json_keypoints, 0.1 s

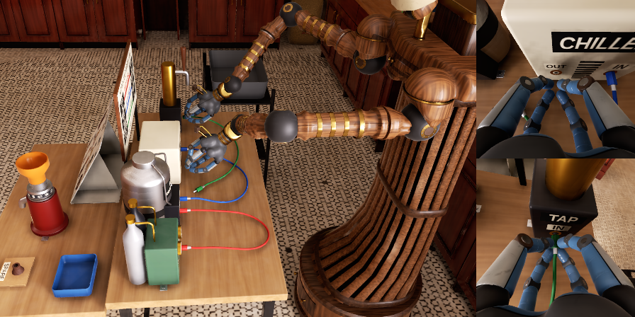R 822 -488 66, 72 -15 -68, -50 -79 -35, 13, tips 0 -18 177, 18 0 177, 1 15 177, -15 -1 177. L 820 -99 63, 72 0 -69, 49 -71 51, 14, tips 0 18 178, 18 0 178, 0 -16 178, -16 0 179. Base. Camera 813 1415 1216, -10 -80 -59, -99 10 4
{"right": {"points": [736.3, -470.3, 147.5, 830.7, -475.4, 71.8, 814.2, -501.6, 60.1], "thumb": [0.0, -17.7, 177.1], "index": [18.0, -0.1, 177.5], "middle": [0.7, 14.9, 176.8], "ring": [-15.3, -0.9, 176.7]}, "left": {"points": [733.8, -99.4, 146.0, 828.7, -110.9, 71.3, 811.7, -86.6, 53.9], "thumb": [0.0, 17.5, 178.3], "index": [18.2, 0.0, 178.5], "middle": [0.1, -16.5, 178.3], "ring": [-16.3, -0.4, 178.6]}, "base": [0.0, 0.0, 0.000]}

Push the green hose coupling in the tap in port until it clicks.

{"right": {"points": [735.9, -470.4, 146.7, 826.9, -480.5, 68.4, 816.8, -496.3, 61.3], "thumb": [0.0, -0.9, 167.6], "index": [-8.4, -0.1, 161.0], "middle": [-0.2, -9.9, 160.9], "ring": [9.7, 0.2, 160.8]}, "left": {"points": [733.9, -99.7, 145.9, 827.0, -109.0, 69.5, 813.2, -89.2, 55.4], "thumb": [0.0, 13.8, 177.1], "index": [13.0, 0.1, 176.7], "middle": [0.1, -12.2, 176.5], "ring": [-12.4, -0.4, 176.7]}, "base": [-0.2, 0.0, 0.000]}
